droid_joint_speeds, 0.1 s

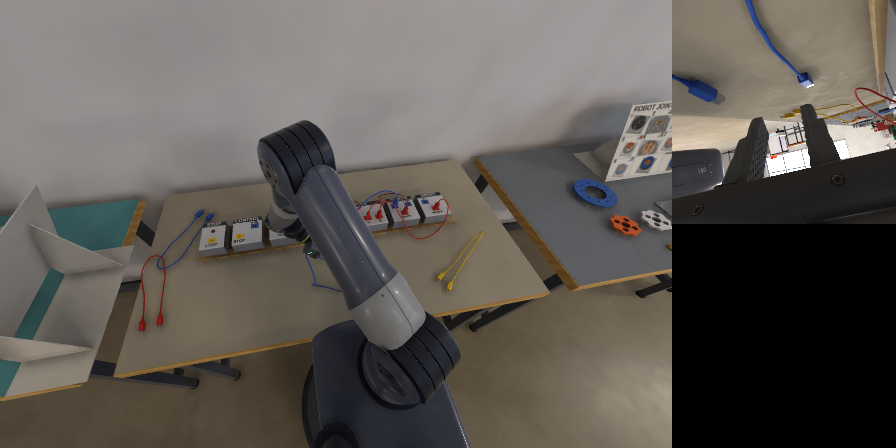R joints -29 60 88 -33 79 -21, 397 54 82, -26 -76 -60, 95 -33 0, 32. Torso joints 574. Base. Head -10 54. Camera 13 142 770, 58 -10 -81, -18 -98 0

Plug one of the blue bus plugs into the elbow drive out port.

[-0.13, 0.21, 0.10, -0.49, 0.03, 0.00, 0.71, 0.000, 0.000, 0.000, 0.00, 0.00, 0.00]
